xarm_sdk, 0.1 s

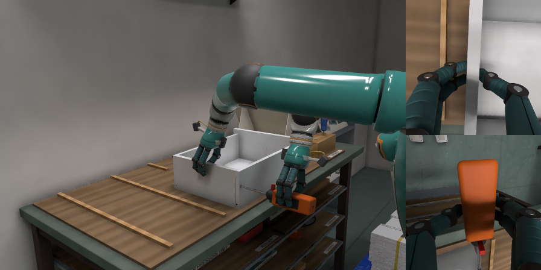R 374 104 75, -1 32 -95, 0 95 32, 35, tips 0 -22 143, 12 31 148, -12 31 148. L 670 106 104, 36 -1 -93, -2 -100 0, 8, tips 0 12 144, 12 -14 146, -12 -13 146. Base. Camera -44 943 480, 63 -74 -24, -76 -65 -3
right.set_servo_cartesian([374.5, 103.9, 75.4, 161.4, -0.4, -179.6])
right.set_gripper_position(237)
right.move_thumb(0.0, -21.7, 142.9)
right.move_index(11.5, 30.6, 147.6)
right.move_middle(-11.5, 30.6, 147.6)
left.set_servo_cartesian([669.7, 106.4, 103.7, 180.0, -21.1, -0.9])
left.set_gripper_position(56)
left.move_thumb(0.0, 12.0, 144.5)
left.move_index(11.5, -13.6, 146.2)
left.move_middle(-11.5, -13.4, 146.2)
base.move(0.0, 0.0, 0.0)

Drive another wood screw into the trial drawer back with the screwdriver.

right.set_servo_cartesian([385.2, 102.7, 77.6, 160.8, 0.3, -180.7])
right.set_gripper_position(137)
right.move_thumb(0.0, 6.8, 129.8)
right.move_index(11.5, -0.1, 136.2)
right.move_middle(-11.5, -0.3, 136.6)
left.set_servo_cartesian([662.6, 105.4, 97.7, 180.0, -20.1, -1.1])
left.set_gripper_position(0)
left.move_thumb(0.0, -17.4, 125.7)
left.move_index(11.5, 12.5, 133.1)
left.move_middle(-11.5, 12.8, 132.9)
